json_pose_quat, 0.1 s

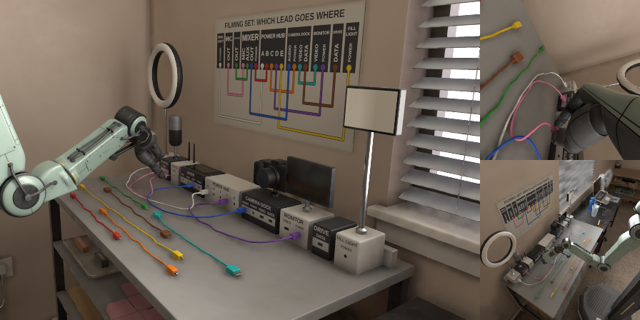R 580 302 871, 56 5 -83, 5 99 10, 0, tips 18 43 149, 22 69 151, 8 54 75, -14 52 68. Base. Camera 209 -1006 1217, 44 87 -22, 89 -45 3
{"arm": {"position": [0.580, 0.302, 0.871], "rotation": [0.291, 0.039, 0.955, 0.039], "gripper": 0.000, "thumb": [0.018, 0.043, 0.149], "index": [0.022, 0.069, 0.151], "middle": [0.008, 0.054, 0.075], "ring": [-0.014, 0.052, 0.068]}, "base": [0.000, 0.000, 0.000]}

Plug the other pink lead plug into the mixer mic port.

{"arm": {"position": [0.599, 0.314, 0.860], "rotation": [0.285, -0.018, 0.956, 0.060], "thumb": [0.021, 0.058, 0.144], "index": [0.024, 0.053, 0.145], "ring": [-0.014, 0.051, 0.068]}}
